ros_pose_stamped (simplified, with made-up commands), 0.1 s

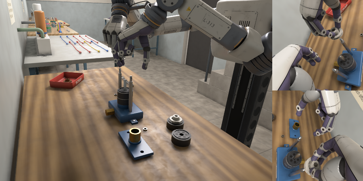R 669 -101 978, 1 2 -100, 68 73 2, 12, tips 15 33 124, 24 60 125, 6 61 125, -10 43 56, -22 42 51. L 691 23 975, 0 0 -100, -57 82 0, 64, tips 15 -7 124, 24 -86 126, 6 -86 125, -10 -39 65, -21 -39 59. Base. Camera 1021 541 1136, -51 -77 -38, -84 55 3
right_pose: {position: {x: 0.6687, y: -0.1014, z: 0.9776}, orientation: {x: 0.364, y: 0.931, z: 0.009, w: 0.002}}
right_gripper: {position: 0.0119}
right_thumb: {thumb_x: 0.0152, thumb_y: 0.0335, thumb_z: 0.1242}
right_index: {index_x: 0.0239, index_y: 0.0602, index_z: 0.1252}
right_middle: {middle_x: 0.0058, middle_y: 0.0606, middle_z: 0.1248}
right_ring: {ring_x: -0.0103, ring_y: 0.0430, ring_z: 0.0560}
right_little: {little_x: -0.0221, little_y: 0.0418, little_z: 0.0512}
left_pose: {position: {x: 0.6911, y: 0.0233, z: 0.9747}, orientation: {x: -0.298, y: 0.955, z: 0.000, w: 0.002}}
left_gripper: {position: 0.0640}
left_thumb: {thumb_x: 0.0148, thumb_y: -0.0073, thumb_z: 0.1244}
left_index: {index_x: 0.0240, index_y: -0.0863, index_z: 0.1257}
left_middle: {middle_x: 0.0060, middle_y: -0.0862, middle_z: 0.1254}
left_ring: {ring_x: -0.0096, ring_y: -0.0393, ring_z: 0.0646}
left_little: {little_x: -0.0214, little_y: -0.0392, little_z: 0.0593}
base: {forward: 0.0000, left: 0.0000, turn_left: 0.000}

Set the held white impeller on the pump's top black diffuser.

right_pose: {position: {x: 0.6729, y: -0.0615, z: 0.9576}, orientation: {x: 0.348, y: 0.938, z: 0.010, w: 0.006}}
right_gripper: {position: 0.0004}
right_thumb: {thumb_x: 0.0164, thumb_y: 0.0454, thumb_z: 0.1204}
right_index: {index_x: 0.0227, index_y: 0.0552, index_z: 0.1236}
right_middle: {middle_x: 0.0056, middle_y: 0.0549, middle_z: 0.1223}
right_ring: {ring_x: -0.0107, ring_y: 0.0426, ring_z: 0.0556}
right_little: {little_x: -0.0217, little_y: 0.0417, little_z: 0.0512}
left_pose: {position: {x: 0.7023, y: 0.0762, z: 0.9827}, orientation: {x: -0.286, y: 0.958, z: 0.000, w: 0.002}}
left_gripper: {position: 0.0643}
left_thumb: {thumb_x: 0.0155, thumb_y: -0.0074, thumb_z: 0.1244}
left_index: {index_x: 0.0240, index_y: -0.0862, index_z: 0.1259}
left_middle: {middle_x: 0.0059, middle_y: -0.0862, middle_z: 0.1256}
left_ring: {ring_x: -0.0096, ring_y: -0.0403, ring_z: 0.0652}
left_little: {little_x: -0.0207, little_y: -0.0388, little_z: 0.0595}
base: {forward: 0.0000, left: -0.0002, turn_left: -0.001}
